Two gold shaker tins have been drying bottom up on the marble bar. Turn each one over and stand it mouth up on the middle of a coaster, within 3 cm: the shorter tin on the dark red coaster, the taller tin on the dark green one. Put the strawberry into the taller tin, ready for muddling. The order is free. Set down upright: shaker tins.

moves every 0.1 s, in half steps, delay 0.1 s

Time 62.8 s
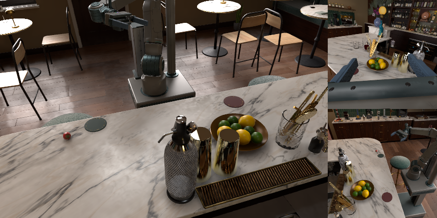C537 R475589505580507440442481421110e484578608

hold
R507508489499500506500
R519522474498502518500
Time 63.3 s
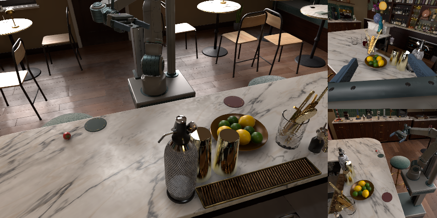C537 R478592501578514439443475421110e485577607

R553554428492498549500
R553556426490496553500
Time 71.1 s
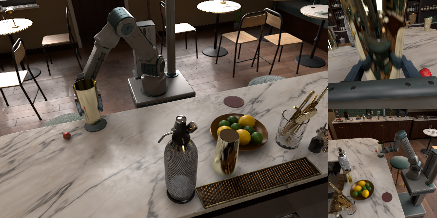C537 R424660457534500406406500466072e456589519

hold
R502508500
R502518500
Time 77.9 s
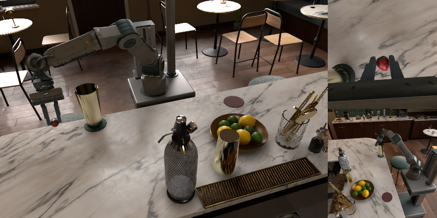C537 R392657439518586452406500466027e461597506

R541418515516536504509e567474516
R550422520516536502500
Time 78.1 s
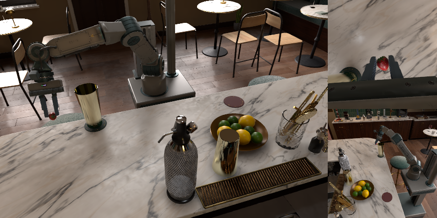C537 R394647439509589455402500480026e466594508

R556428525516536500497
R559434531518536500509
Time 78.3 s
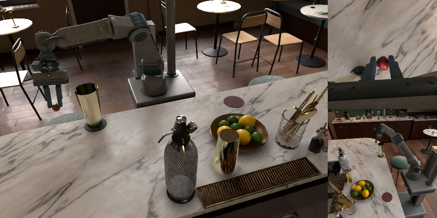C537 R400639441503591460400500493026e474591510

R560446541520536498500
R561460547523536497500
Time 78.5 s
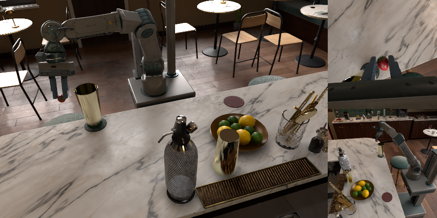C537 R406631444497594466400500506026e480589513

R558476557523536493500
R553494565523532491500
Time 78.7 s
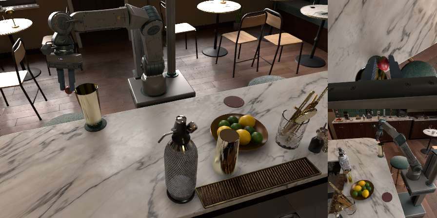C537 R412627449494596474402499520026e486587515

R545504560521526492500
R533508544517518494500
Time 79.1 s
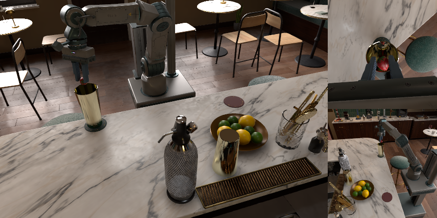C537 R422626462495599489408500539026e495585519

hold
hold
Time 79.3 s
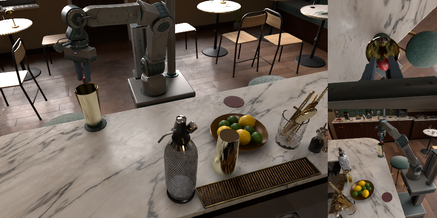C537 R423626463496600492408499540026e495586518

R498524500
R498548498
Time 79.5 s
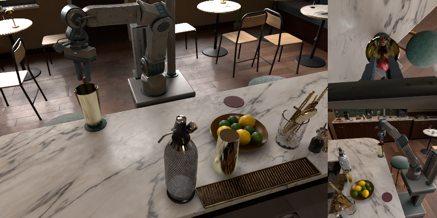C537 R423626463496600492409500540026e495586518

R498562496e518512486
R498566496
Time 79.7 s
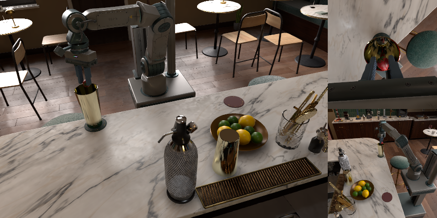C537 R423631463496600492409500540026e496586518

R498568496
R496566498
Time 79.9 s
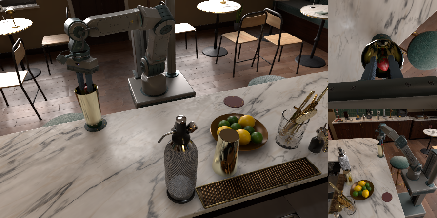C537 R423639462496600492409500540026e498588516

R496558498
R498546498
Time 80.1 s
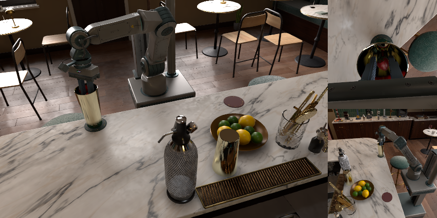C537 R422646462496600492408500540026e499589514

R500524500
hold
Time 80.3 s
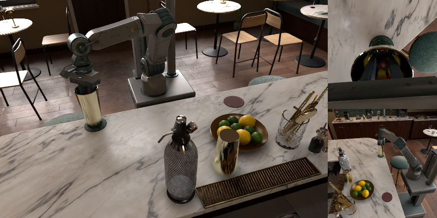C537 R422651462496600492409500540026e499590513

R500500500
R500500500
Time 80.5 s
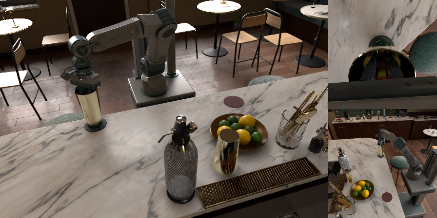C537 R422652462496600492409500540026e499590513

R500500500500500500510
R500500502500500500509
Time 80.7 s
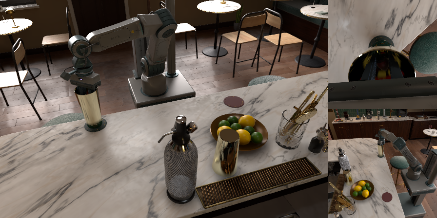C537 R422652462496600492409500540026e499590513

hold
R500500500
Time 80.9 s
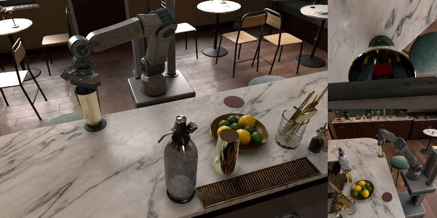C537 R422652462496600492409500540036e499590513

R500494500
R502470500
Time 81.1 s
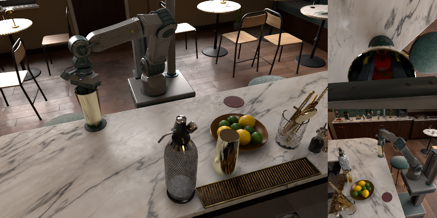C537 R422652462496600492409500540035e499590513

R502442502
R502420504
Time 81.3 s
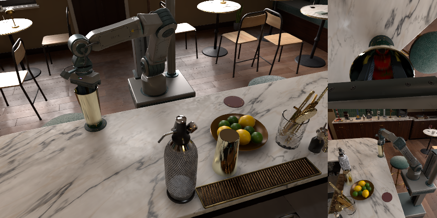C537 R422650462496600492409500540035e499590514

R504406504498502500500
R520406498494506501500
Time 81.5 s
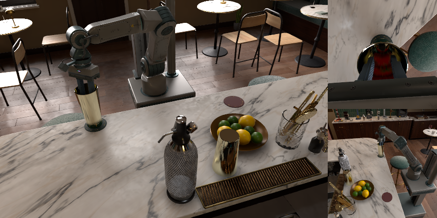C537 R423641462496600492409500540035e498588516

R541416493488510501500
R565448481480514500500e546486540
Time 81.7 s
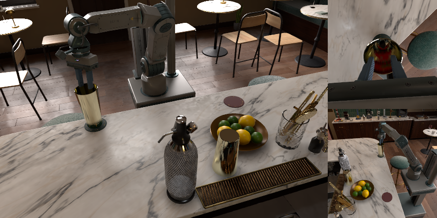C537 R424631462496599490409500542035e498586519

R580480473472518497512e565492546
R589498466469520492500
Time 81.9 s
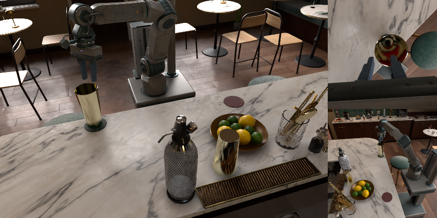C537 R430624461495598483412503547035e502584523

R591502466469520488506
R590504468470520484500
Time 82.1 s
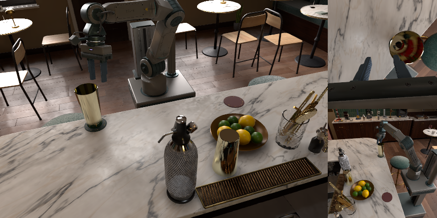C537 R440624457495596472416511552047e510584529

R591508464470522478505
R591512462471524472500
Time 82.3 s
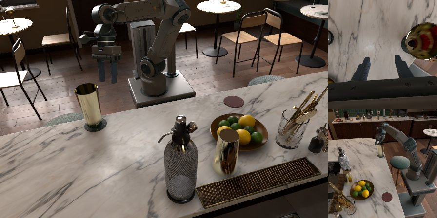C537 R450625454498592462421522557053e517584534

R591516458474524467506
R592520456476526461500
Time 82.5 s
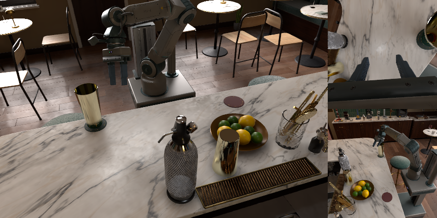C537 R460626450503588452429535561058e522585537

R592526452479528457506
R590532450481528454500
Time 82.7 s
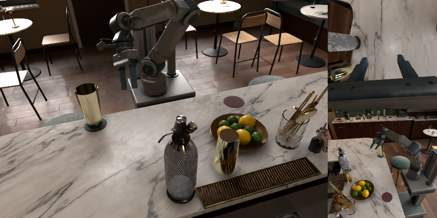C537 R470628445510582444441550564064e527586540

R591538448486530448505
R588538450488532444500
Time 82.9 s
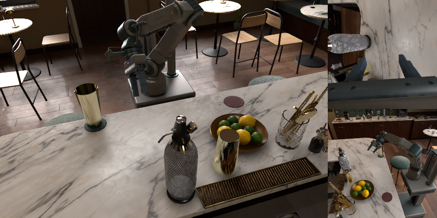C537 R480631440517576437458563565070e530588541

R590536452491532441507
R591530458494534435500
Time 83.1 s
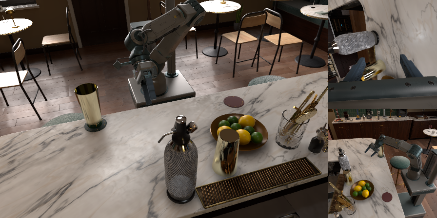C537 R487635435522571433475571566075e532589542

R591528462498534431505e515508506
R593524467500532428500e513506506
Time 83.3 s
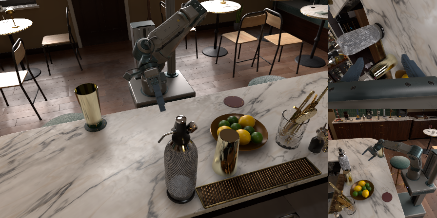C537 R499639429530561426507575565082e534589543

R594520469501532424506e509504507
R594516475503530422500e507502507
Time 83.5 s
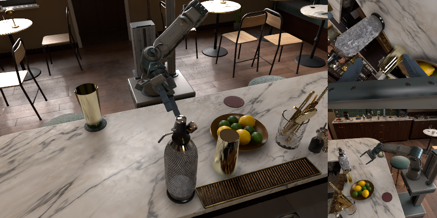C537 R510642426535552422535569563087e536590543

R591514476507526420506e508504503
R591512480508524418500e506506499
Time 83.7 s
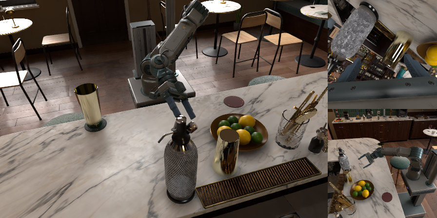C537 R520644423539542418561555558093e536591544

R585508482509520423500e508508497
R566504488507514438500
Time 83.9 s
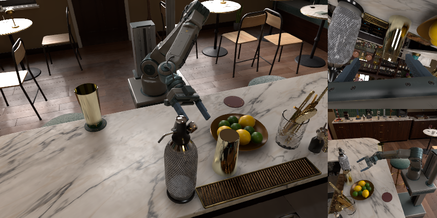C537 R529646420543532416579531552099e537591544

R543504491505508458500
R521502496503504478500
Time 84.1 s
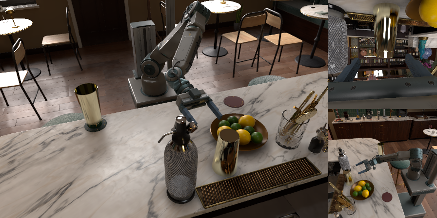C537 R537646419545524414587509548099e538592544

R506500499501500494503
hold
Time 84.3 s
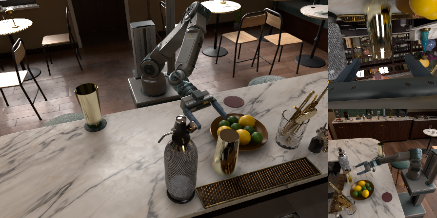C537 R540647418545521413589500546099e538592543

hold
hold
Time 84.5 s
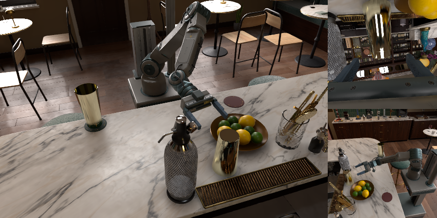C537 R540647418546521414588500547102e538592543

hold
R511510475496500498500
R522520450493500495500e536548454
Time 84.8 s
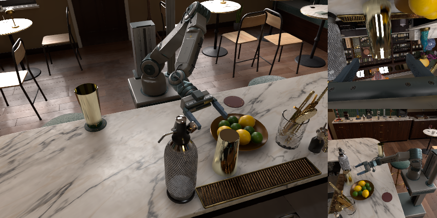C537 R540647418546521414588500547102e538592543

R530532433491500495500e541564440
R532532429489500495500e535568440
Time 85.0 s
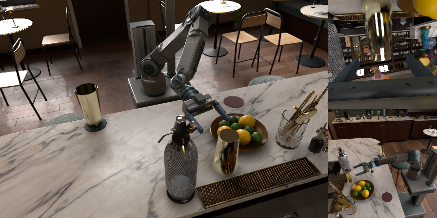C537 R542649413546518413588500547102e542597538

R530528435489500495500e527564445
R527524445491500495500e519556454
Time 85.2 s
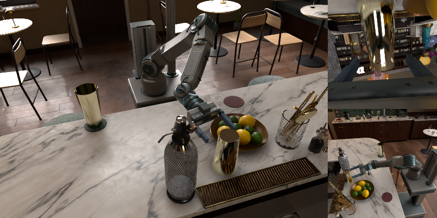C537 R546652405546514412589500547102e546605531

R523518456492500497500e514544465
R518514466494500497500e509536473
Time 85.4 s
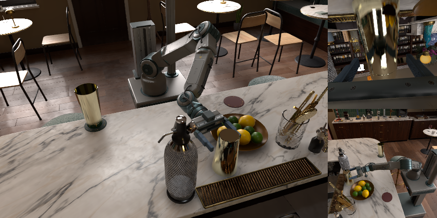C537 R549655399546510412589500546102e548611526

R510508481
R505504495
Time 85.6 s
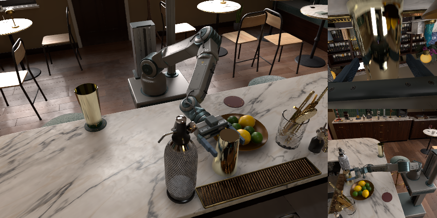C537 R551657395546507412589500546102e549615523

hold
hold
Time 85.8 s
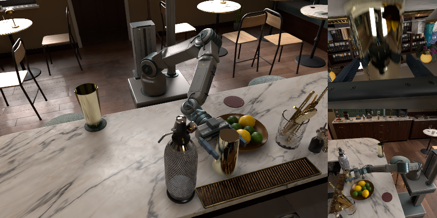C537 R551657394546507412589500546102e549616522

R500500500500500500460
R500498500500500500460
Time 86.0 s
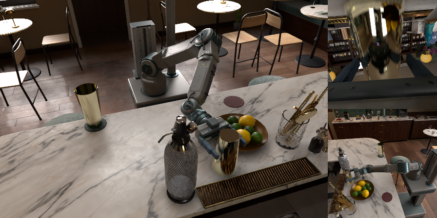C537 R551657394546507412589500546102e549616522

R498498500500500500460
R500500500500500500460
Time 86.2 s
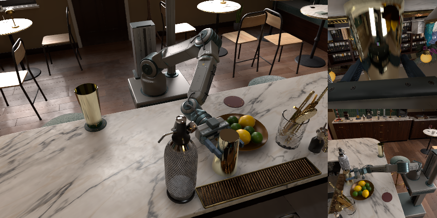C537 R551657394546507412589500546082e549616522

R498494500500500500490
R496472504498500500490
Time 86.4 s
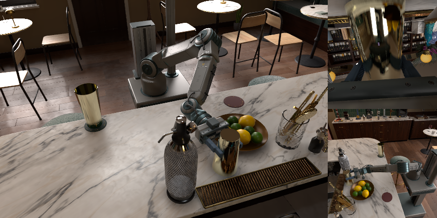C537 R551657394546507412589500546070e549615522

R489444507498500500490
R480418512496500498500e477454522
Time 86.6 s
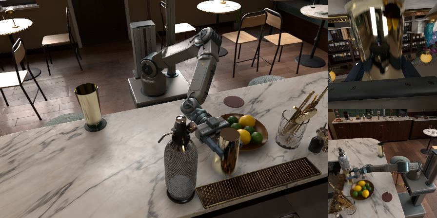C537 R551656394546507412589500546070e548614523

R474402517495500491500e472448529
R483412540503506470500e470434553
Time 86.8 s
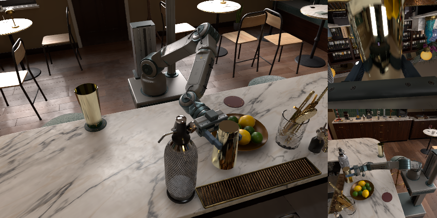C537 R549647396546506412589500546070e546609525

R499432564516512446500e467424577
R519462583524516430500e472430587
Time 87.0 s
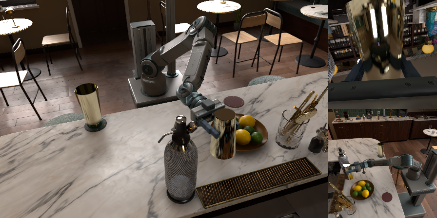C537 R547637399545502411589491545070e542602530

R532488586527516423500e476444586
R540506585527516421500e481458580
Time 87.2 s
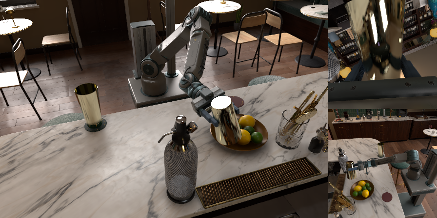C537 R549632408540499408586465538070e539594540

R543510584525514420500e485470573
R543514584522514418500
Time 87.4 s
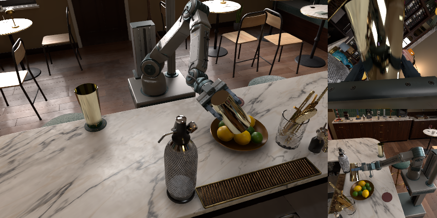C537 R553632417534498406573438528070e537589549

R543518584520514418500
R540520585518514417500e495490558
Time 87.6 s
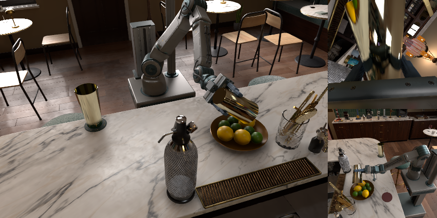C537 R557634427527497404552417518070e535587556

R540524585516514417500e498494552
R538526585513512419500e501498544
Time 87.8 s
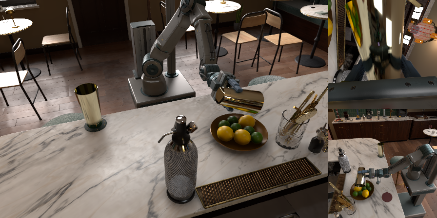C537 R561635433523496403532406511070e534585562

R534530585512512419500e504500539
R532532586508512416500e506504535
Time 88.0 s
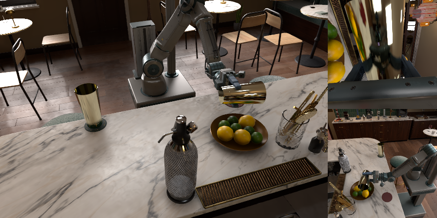C537 R566639445515496401495400503070e534585567

R532534586506512416500e512508532
R528538586504512418500e519514530
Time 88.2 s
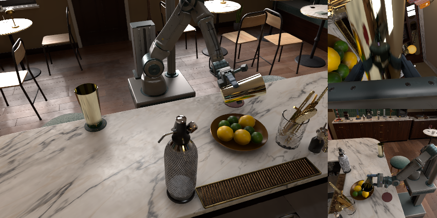C537 R568641452510496401472404501070e534585571

R526540584502512418500e523518531
R524542583499510419500e527522531
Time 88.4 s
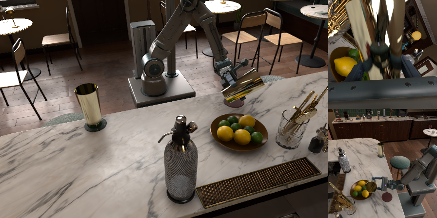C537 R572646464503496400438422501070e536586575

R523544581497510423500
R517546577496510427500
